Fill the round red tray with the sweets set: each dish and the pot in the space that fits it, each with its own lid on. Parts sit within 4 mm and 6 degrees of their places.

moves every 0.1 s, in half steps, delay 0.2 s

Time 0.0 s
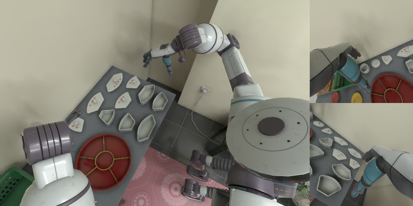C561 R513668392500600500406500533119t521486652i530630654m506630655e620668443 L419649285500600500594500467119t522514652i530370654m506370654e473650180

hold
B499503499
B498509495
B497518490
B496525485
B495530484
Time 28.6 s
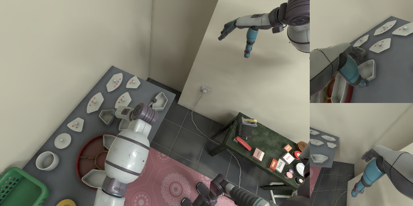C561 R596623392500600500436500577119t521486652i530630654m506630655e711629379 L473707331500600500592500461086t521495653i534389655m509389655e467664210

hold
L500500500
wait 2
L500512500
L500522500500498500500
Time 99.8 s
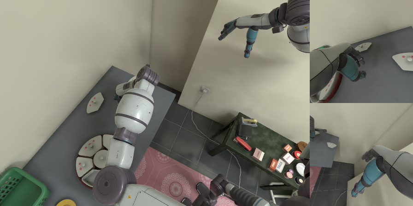C561 R596623392500600500436500577119t521486652i530630654m506630655e710629379 L471701368501600499600499505024t522464653i534420655m509420654e479657260

L519512616502498503500
L519528607502498503500
L514538593504498502500e573488581
L510536565
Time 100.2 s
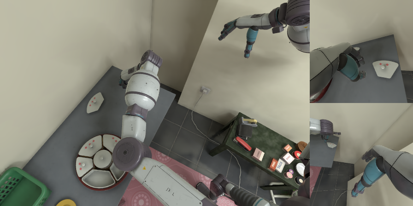C561 R596623392500600500436500577119t521486652i530630654m506630655e711629379 L475703393501600499600499507024t522464653i534420655m509420654e494654283

L504524540
L501514516
L499504506
L497500499
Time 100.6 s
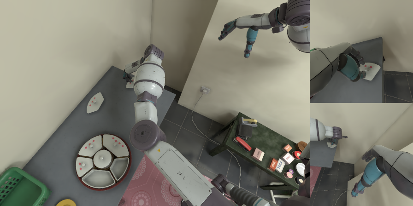C561 R596623392500600500436500577119t521486652i530630654m506630655e711629379 L477709405500600499600500508024t522464653i534420655m509420654e503652292

hold
hold
hold
L498510501
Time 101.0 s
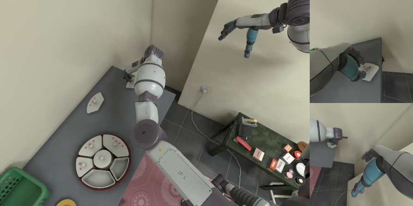C561 R596623392500600500436500577119t521486652i530630654m506630655e711629379 L477709406500600500600500507024t522464653i534420655m509420654e503652292

L497520499
L497530499
L500530500i500503499m500502500
L501524502t499497500i500507499m500505500
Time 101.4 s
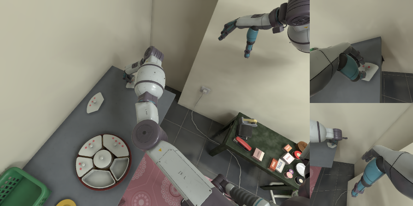C561 R596623392500600500436500577119t521486652i530630654m506630655e711629379 L477713406500600500600500507024t522464653i534420655m509420654e504654292

L501516502
L500508500t500496500m500505500
Lt500497500i499504500m500505500
Lt500497500m500505500
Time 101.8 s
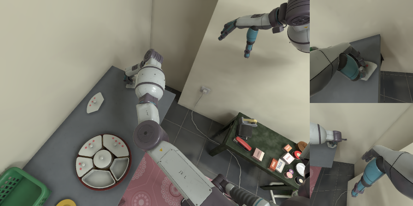C561 R596623392500600500436500577119t521486652i530630654m506630655e711629379 L477717406500600500600500507015t521461653i534426654m509425654e505656292

Lt500497500i500504500m500505500
Lt500496500i500504500m500505500
Lt500496500i500499500m500501500
Lt500498500i499500500m500501499
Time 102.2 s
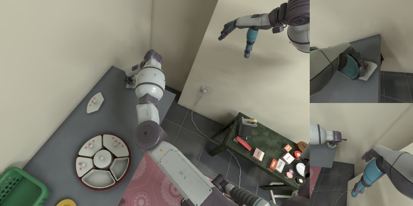C561 R596623392500600500436500577119t521486652i530630654m506630655e711629379 L477717406500600500600500507008t521458653i534430655m509430655e505656292

Lt500498499
Lt500497499i500503500m500504499
hold
L499498498i500503499
L500488488500506500500
L498474475500516500500
L494450449500532500500e414494422
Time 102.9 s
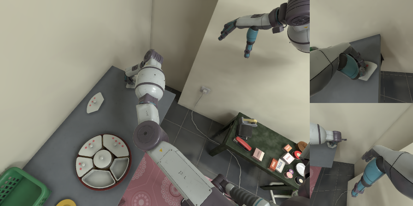C561 R596623392500600500436500577119t521486652i530630654m506630655e711629379 L477716405500600500600500506007t521458653i534430654m509431655e503656291

L493430426499548498500e393490393
L489422405499560498500e394508364
L491426394501568497500e401510349
L489446386501572497500e408500338
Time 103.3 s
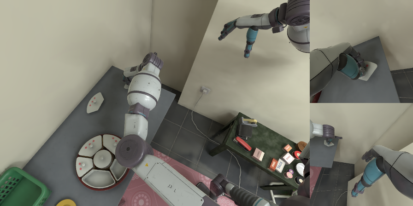C561 R596623392500600500436500577119t521486652i530630654m506630655e711629379 L476703391499600500597501475007t521458653i534430654m509431655e485656270

L489464383498576497500e418488334
L489484383498576497500e433486332
L491496382500576496500e447484332
L490498381500576496500e459476336
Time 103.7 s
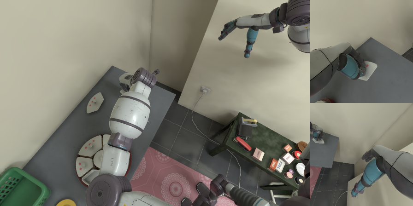C561 R596623392500600500436500577119t521486652i530630654m506630655e711629379 L474696368498600500571501429007t521458653i534430654m509431655e468655237

L490496381501576497500e471470343
L491498382501576497500e481466355
L489498383500576496500e490462369
L488500384500576496500
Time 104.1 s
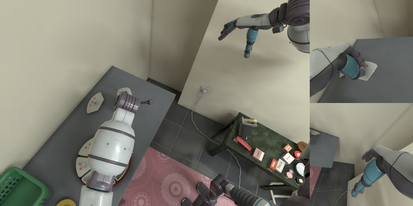C561 R596623392500600500436500577119t521486652i530630654m506630655e711629379 L473695343498600500524500403007t521458653i534430654m509431655e462649205

L487498387500574496500
L489498391500572496500
L489498391500572496500
L490500388498574497500
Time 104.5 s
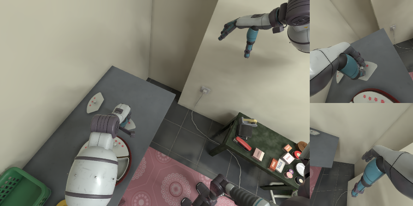C561 R596623392500600500436500577119t521486652i530630654m506630655e711629379 L471695319498600500471500404007t521458653i534430654m509431655e462643183

L491500385498576497500
L491500385498576497500e507482460
L491502385498576497500e506482468
L490510392497572499500
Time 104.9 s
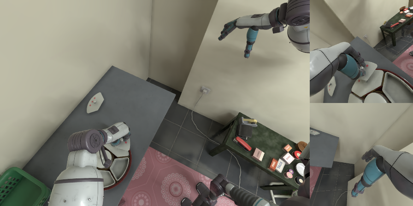C561 R596623392500600500436500577119t521486652i530630654m506630655e711629379 L470696296499600501426500433007t521458653i534430654m509431655e464640171

L492524403497564499500
L493528426496550498500
L495526451496534498500
L495516474496518500500
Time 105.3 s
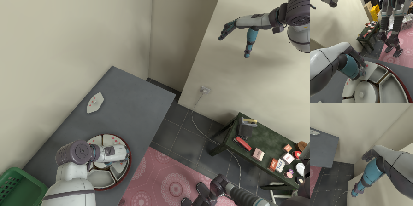C561 R596623392500600500436500577119t521486652i530630654m506630655e711629379 L468699276500600502404500472007t521458653i534430654m509431655e466638165

L498508489
L501500497497502499500
hold
L500500500t501496499i500501500
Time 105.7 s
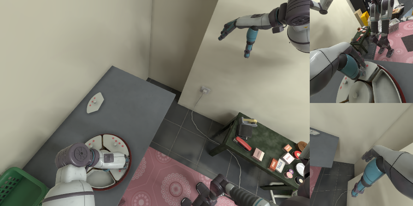C561 R596623392500600500436500577119t521486652i530630654m506630655e711629379 L468701272500600500402500480007t521458653i534430654m509431655e466638165

hold
hold
hold
L501506502498504501500
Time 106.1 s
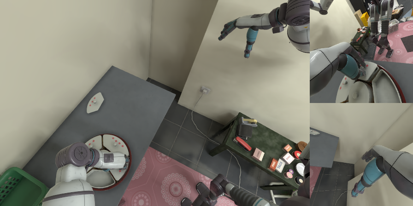C561 R596623392500600500436500577119t521486652i530630654m506630655e711629379 L468702272500600500402500480007t522458653i534430655m509431655e466639165

L502514503498506501500
L502520503498504501500
L500520500
L500518500
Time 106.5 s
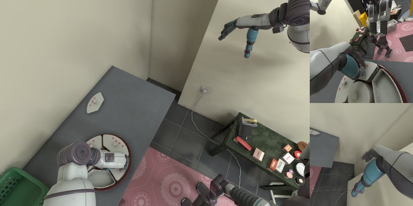C561 R596623392500600500436500577119t521486652i530630654m506630655e711629379 L468704273500600499402499483007t522458653i534430655m509431655e466640167

L500514500
L500508500
L500504500
hold
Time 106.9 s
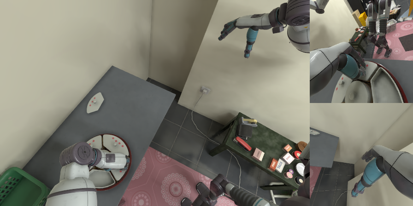C561 R596623392500600500436500577119t521486652i530630654m506630655e711629379 L468707273499600499402499483007t522458653i534430655m509431655e466641167

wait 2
L500504500t500498500i500501500m500501500
Lt500501500i500501500m500501500
Li500499500m500499500
hold
Lt500501500i500498500m500498500
L500504500i500497500m500497500
Lt500506500i500493500m500493500
Lt500510500i500488500m500486500
Lt500511500i500488500m500486500
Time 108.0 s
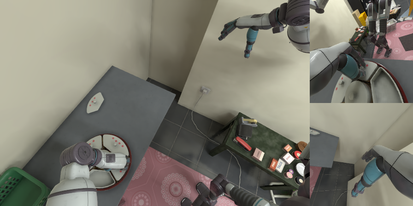C561 R596623392500600500436500577119t521486652i530630654m506630655e711629379 L468707273499600499402499483012t522460653i534427654m509428654e466641167

Lt499509500i499490500m500489500
L500502500
L498490504t500498500i500498500m500498500
L495476510502496499500t500493500i500502500m500502500
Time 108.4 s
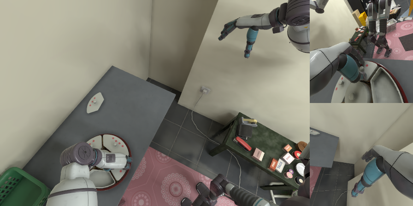C561 R596623392500600500436500577119t521486652i530630654m506630655e711629379 L468707273499600499402499483035t521470653i533415654m509415654e466641167

L485452529502486499500m500504500e493486512
L473440551502476499500i500503500e491488523
L461444580502462499500t499500500i500501500m500501500e486494542
L450464601500452500500t500502500i500499500
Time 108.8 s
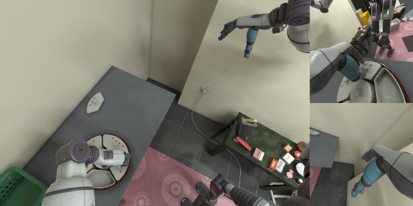C561 R596623392500600500436500577119t521486652i530630654m506630655e711629379 L465699278500600500404500473026t522464653i533417654m509417654e465639169

L442482613500446500500t500498500i501500500m500501500
L441494619501442502500t500500501
L441500619501440502500t500501500i500499500m499500500
L442500618502442503500t500498499i499501500m500502500e492508569
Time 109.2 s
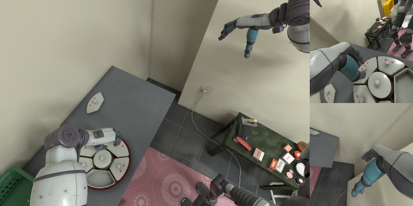C561 R596623392500600500436500577119t521486652i530630654m506630655e711629379 L454694301501600499420500440025t521463653i534417654m509418654e462642183

L441500619504442502500t500500499i500500501m500501500e493502571
L441500619502442503500i500499500m501500500e495502574
L441508619502442503500t500498500i500500499m500500499e499506579
L441516619502442503500i500500499m500501500e502506582
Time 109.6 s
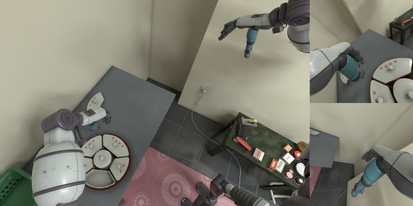C561 R596623392500600500436500577119t521486652i530630654m506630655e711629379 L441694325501600499451500413025t521464652i534417655m509419654e460643200

L441534619502442503500i500501500m500501500e508510587
L442550618503442505500e512514592
L448560607503446505500e517518589
L455560593502454506500e520516582
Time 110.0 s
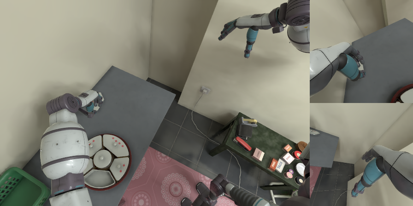C561 R596623392500600500436500577119t521486652i530630654m506630655e711629379 L429700350502600499491499400022t522461653i534418654m509420654e461645220

L467544567502468506500
L481530541502480503500
L489514516502490503500
hold
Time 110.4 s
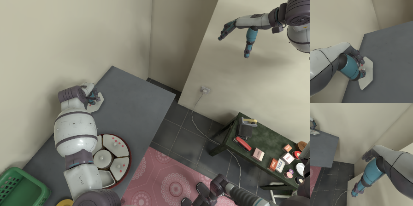C561 R596623392500600500436500577119t521486652i530630654m506630655e711629379 L421709365502600500516499401022t522461652i534418654m509420654e465648235

hold
hold
hold
hold
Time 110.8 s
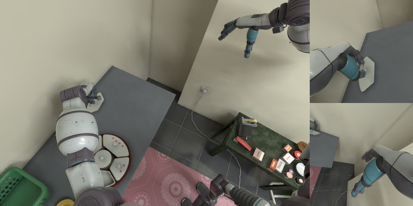C561 R596623392500600500436500577119t521486652i530630654m506630655e711629379 L421710365500600500517500402022t522461652i534418654m509420654e465648235

hold
hold
L500510500
L500518500
L500528500
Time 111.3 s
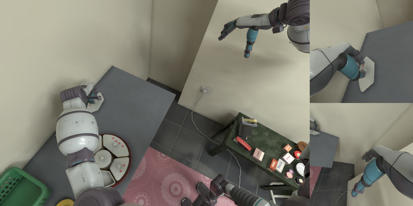C561 R596623392500600500436500577119t521486652i530630654m506630655e711629379 L421710365500600500517500402022t522461652i534418654m509420654e465648235

L498528501t500502501
L500524500t500498501i500503501m500504501
L500516500
L499508498t500496500i500504500m500505500
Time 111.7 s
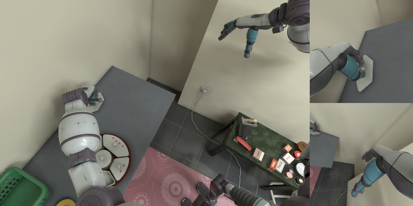C561 R596623392500600500436500577119t521486652i530630654m506630655e711629379 L421716365500600500517500401022t522462653i534418654m509420654e466651236

Lt500495500i500507500m500506500
Lt500495500m500506500
Li500506500m500505500
Lt500501500i500507500m500506500
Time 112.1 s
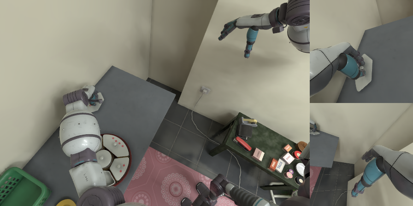C561 R596623392500600500436500577119t521486652i530630654m506630655e711629379 L421717365500600500517500401010t522457654i534425655m509427655e466651236

Li500507499m500501499
Lt500497499i500502499m499502499
Lt500492498m499502498
hold
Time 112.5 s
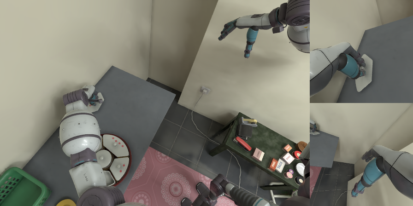C561 R596623392500600500436500577119t521486652i530630654m506630655e711629379 L421717365500600500517500401008t522459654i534431655m509430655e466651236

Lm500502499
L502498499500498500500t500495499
L504488488500494500500i499502499
L508474471500486500500
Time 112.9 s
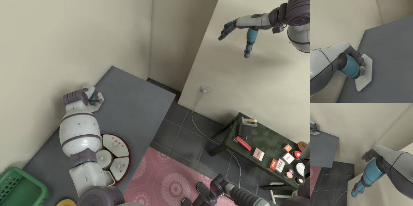C561 R596623392500600500436500577119t521486652i530630654m506630655e711629379 L421717365500600500518500402006t522456653i534428655m509430655e466651235

L513448442500472500500
L519424414500460500500e469456389
L524408392500448500500e471450374
L529408379499442498500e481454374
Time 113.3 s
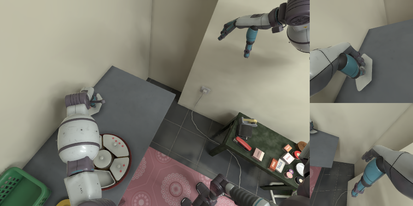C561 R596623392500600500436500577119t521486652i530630654m506630655e711629379 L423707354499600500536500407006t522456654i534428655m509429655e462646220

L531426374499438498500e491464382
L529442375499438498500e499468394
L531472374498438497500e503478405
L531488374496438498500e507484417
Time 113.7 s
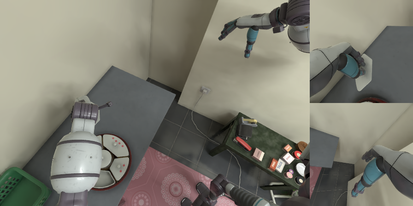C561 R596623392500600500436500577119t521486652i530630654m506630655e711629379 L429692328499600501572501430006t522456654i534428655m509429655e460638194

L530498372496438498500e510488427
L529498375497438499500e512486430
L528500373496438498500e514486436
L531500374496438498500e514488441
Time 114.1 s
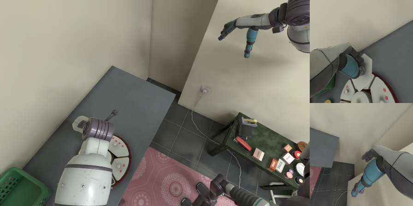C561 R596623392500600500436500577119t521486652i530630654m506630655e711629379 L436690302499600502595501469006t522456654i534428655m509429655e462635176

L530502372496438498500e516486443
L529506375494438499500e514484448
L527516386493442497500
L523528402496450498500
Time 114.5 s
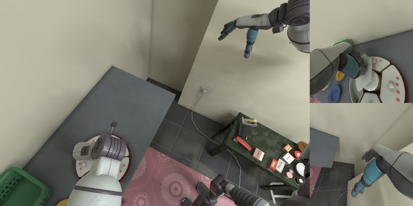C561 R596623392500600500436500577119t521486652i530630654m506630655e711629379 L442690276499600502599501513006t522456654i534428655m509429655e466632163

L515542431496464498500
L510550456496478498500
L504542481496490498500
L501528494
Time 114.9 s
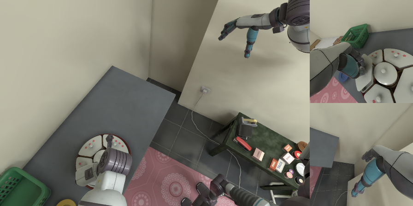C561 R596623392500600500436500577119t521486652i530630654m506630655e711630379 L446698260499600501592500539006t522456654i534428655m509429655e468631156

L500514500
hold
hold
hold
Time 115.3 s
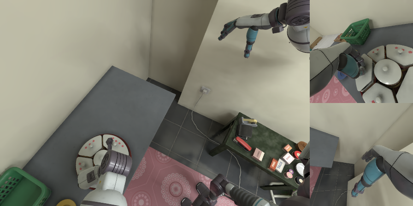C561 R596623392500600500436500577119t521486652i530630654m506630655e711630379 L446702259500600500592500540006t522456654i534428655m509429655e468632156

hold
L503506501500502500500
L504512500500506500500
L504516500
L502516499
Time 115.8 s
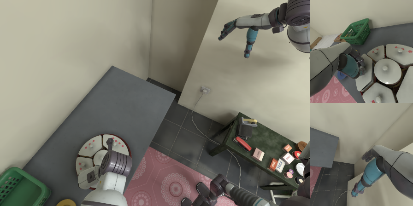C561 R596623392500600500436500577119t521486652i530630654m506630655e711630379 L446703259500600500592500538006t522456654i534428655m509429655e468633156

L500516500
L500514500
L500508500
L500504500
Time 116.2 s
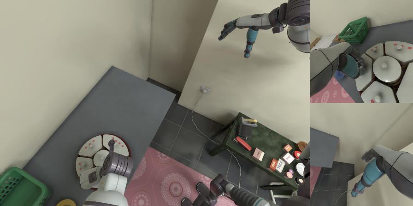C561 R596623392500600500436500577119t521486652i530630654m506630655e711630379 L447706259500600500593500538006t522456654i534428655m509429655e469634156

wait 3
L500502500t499498500i500501500m500501500
Lt501500500i500499500m500501500
L500502500t500501500m500499500
Li500499500
Lt500501500i500499500m500498500
Lt500502500i500498500m500498500
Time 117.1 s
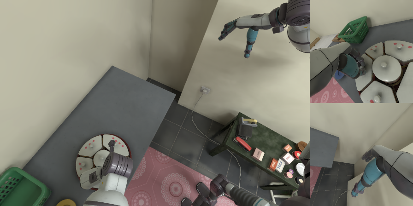C561 R596623392500600500436500577119t521486652i530630654m506630655e711630379 L447707259500600500593500538009t522457654i534426655m509428655e469634156

Lt500506500i500494500m500494500
Lt500510500i500492500m500490500
L500502500t499511500i500495500m500492500
Lt499509499m500496500
L500500500
L500490500m500501500
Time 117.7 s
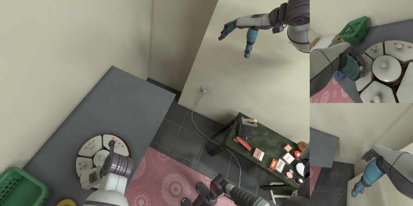C561 R596623392500600500436500577119t521486652i530630654m506630655e711630379 L447707259500600500593500538025t522465653i534419655m509419655e469634156

L498476497t500498501
L490450485t500496501
L481430470t500500501i500496500m500496500
L467416452t500505500i500492500m500492500
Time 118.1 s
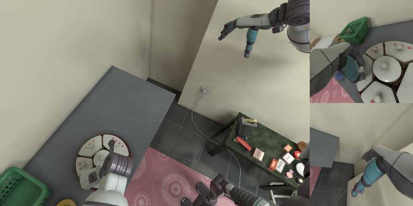C561 R596623392500600500436500577119t521486652i530630654m506630655e711630379 L446704259500600500593500538028t521468653i534419655m509420655e469632154

L457414440t500510500i500489500m500489500
L457420440t500509500i500491500m500491500
L462434448m500494500
L474458462
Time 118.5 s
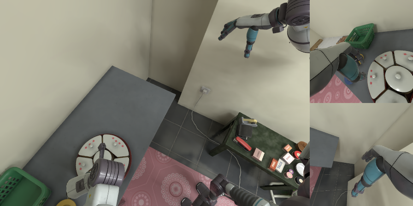C561 R596623392500600500436500577119t521486652i530630654m506630655e711630379 L439687248500600500593500538042t521473653i534411655m509411655e474622143

L482480476
L491496489
hold
L500500500
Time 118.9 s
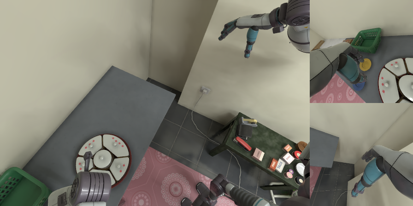C561 R596623392500600500436500577119t521486652i530630654m506630655e711630379 L434679241500600500593500538050t521477654i534407655m509407655e478618137

hold
hold
hold
hold
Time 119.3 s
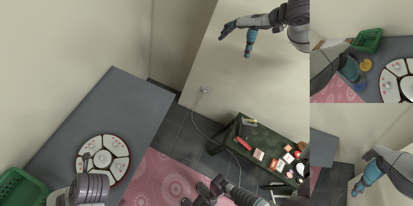C561 R596623392500600500436500577119t521486652i530630654m506630655e711630379 L434679241500600500593500538050t521477654i534407655m509407655e478618137

hold
hold
hold
hold
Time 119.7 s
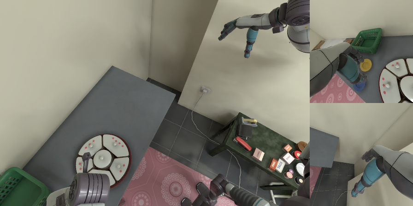C561 R596623392500600500436500577119t521486652i530630654m506630655e711630379 L434679241500600500593500538050t521477654i534407655m509407655e478618137

done
